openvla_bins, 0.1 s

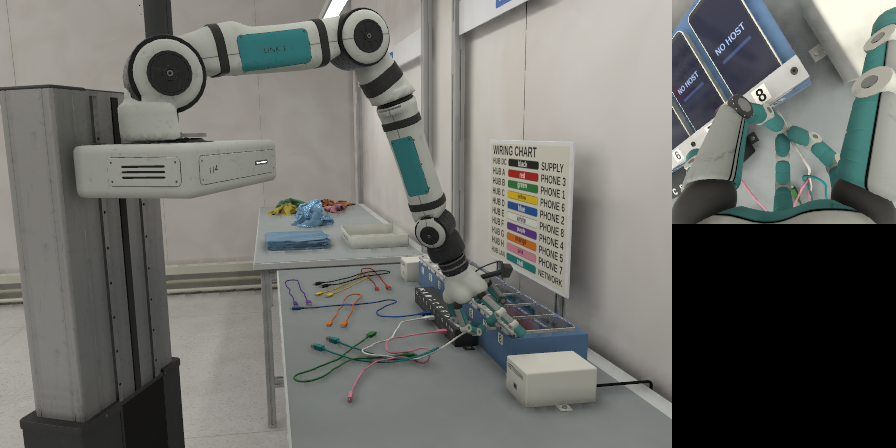R 323 224 1230, 47 86 19, -87 48 -3, 10, tips 0 -13 132, 113 -37 129, 8 9 132, -9 10 132, -112 -37 130. Base. Camera 1366, -3 -99 -16

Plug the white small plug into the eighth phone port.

129 129 128 128 128 128 0 128 128 128 128 128 128 128 129 128 128 129 128 128 128 128 128 128 128
